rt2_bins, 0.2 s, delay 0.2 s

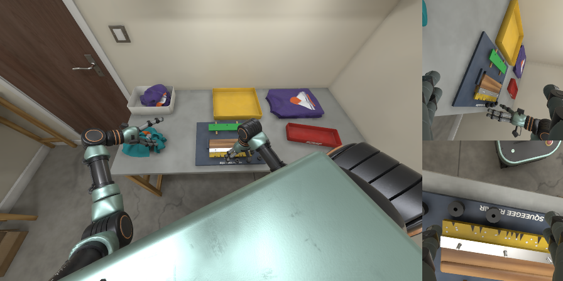R 347 -300 884, 0 0 -100, 17 99 0, 126, tips 0 -75 146, 12 74 147, -12 74 147. L 577 38 1009, 17 -85 -50, 10 -49 86, 126, tips 0 75 145, 12 -74 147, -12 -74 147. Base. Camera 116 -30 1554, 48 -23 -85, -42 -91 0

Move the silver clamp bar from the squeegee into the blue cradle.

0 134 129 127 128 127 90 53 128 131 128 128 124 128 128 123 128 128 128 128 128 128 128 0 128 128 128 128 128 128 128 128 128 128 128 128
